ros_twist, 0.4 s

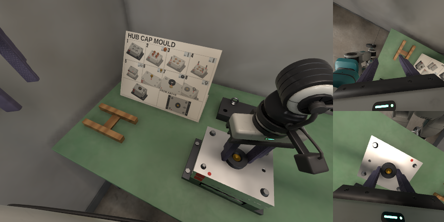R 324 -169 135, 2 0 -100, -2 100 0, 57. L 329 330 330, 0 0 -100, 96 28 0, 77. Base. Head 7 50. Camera 145 9 527, 63 7 -77, 12 -99 0

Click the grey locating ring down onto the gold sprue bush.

right_twist: {linear: {x: 0.002, y: -0.001, z: -0.007}, angular: {x: 0.00, y: 0.00, z: 0.00}}
right_gripper: {position: 0.047}
left_twist: {linear: {x: 0.000, y: 0.000, z: 0.000}, angular: {x: 0.00, y: 0.00, z: 0.00}}
left_gripper: {position: 0.077}
cmd_vel: {linear: {x: 0.000, y: 0.000}, angular: {z: 0.000}}
head: {pan: 0.00, tilt: 0.00}
